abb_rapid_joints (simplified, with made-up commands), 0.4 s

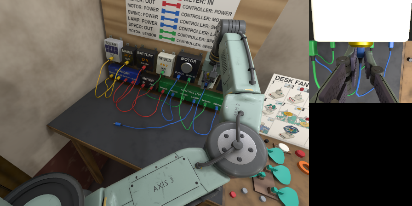R joints 56 111 -77 66 101 -95 14, 838 -209 176, 27 -1 -96, -1 -100 0, 12. Torso joints 580. Base. Camera 252 -152 523, 70 22 -68, 36 -93 8
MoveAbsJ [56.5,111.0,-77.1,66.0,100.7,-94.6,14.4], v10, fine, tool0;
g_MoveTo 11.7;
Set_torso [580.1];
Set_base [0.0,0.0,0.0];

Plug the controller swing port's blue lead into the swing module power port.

MoveAbsJ [54.2,110.7,-77.8,62.8,99.8,-94.4,13.0], v40, fine, tool0;
g_MoveTo 0.0;
